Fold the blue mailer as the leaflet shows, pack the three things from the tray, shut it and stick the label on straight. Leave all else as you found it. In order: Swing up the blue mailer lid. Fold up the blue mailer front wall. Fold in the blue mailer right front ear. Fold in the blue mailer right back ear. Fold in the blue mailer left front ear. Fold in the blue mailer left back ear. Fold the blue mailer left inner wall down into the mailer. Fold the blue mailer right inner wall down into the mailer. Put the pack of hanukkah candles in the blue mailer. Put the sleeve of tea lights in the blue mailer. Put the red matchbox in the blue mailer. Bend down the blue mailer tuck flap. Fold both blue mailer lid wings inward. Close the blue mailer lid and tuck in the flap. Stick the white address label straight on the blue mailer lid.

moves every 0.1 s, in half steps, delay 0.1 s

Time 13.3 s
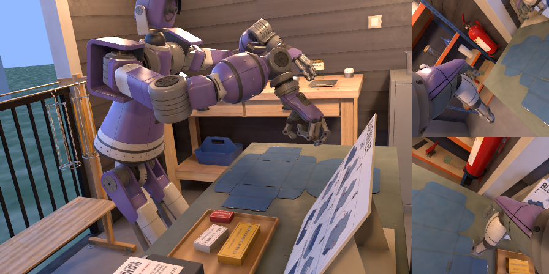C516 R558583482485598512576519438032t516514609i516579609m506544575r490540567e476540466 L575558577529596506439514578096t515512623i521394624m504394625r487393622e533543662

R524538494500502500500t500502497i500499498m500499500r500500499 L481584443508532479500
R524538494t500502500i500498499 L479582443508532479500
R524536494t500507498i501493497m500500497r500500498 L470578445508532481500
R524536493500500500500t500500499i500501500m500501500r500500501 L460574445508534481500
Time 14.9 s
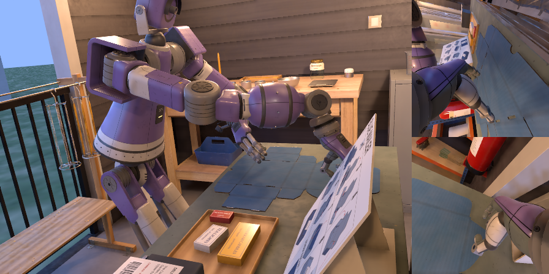C516 R579608475485598514574521436029t516517607i516578608m506543575r490540566e492546484 L534605536569569480525503597096t515512623i521394624m504394625r487393622e525576641

hold
hold
L502522498
L500544498
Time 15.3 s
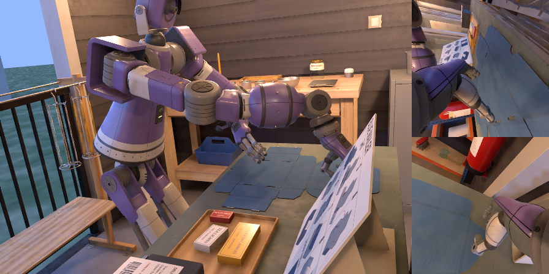C516 R579608475485598514574521436029t516517607i516578608m506543575r490540566e493546485 L534605536569569479525503597096t515512623i521394624m504394625r487393622e525577641

L500548498e489510502
L500540500
L502532500
L500528500
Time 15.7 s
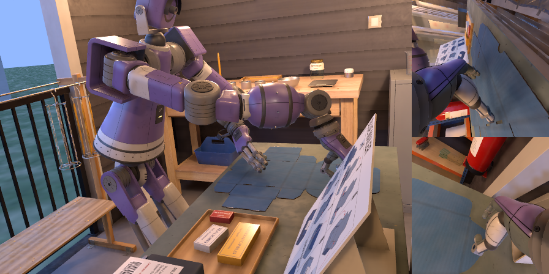C516 R579608475485598514574521436029t516517607i516578608m506543575r490540566e492547484 L535614536569569480525503597096t515512623i521394624m504394625r488393622e522579642

L498520500
hold
Lt505499501
Lt507498501
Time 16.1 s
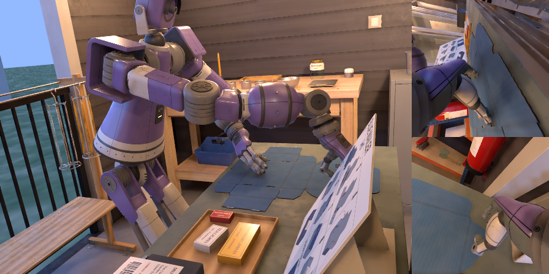C516 R578608475485598514574520436029t516517607i516578608m506543575r490540566e492547485 L534615535569569479525504597096t510514622i517395624m504394625r487393622e521579642

R500502498 Lt508498501
R500516498 L504514501t509497502i505499500
R500530498 Lt509497502
R500536500 Lt510496502i506499500
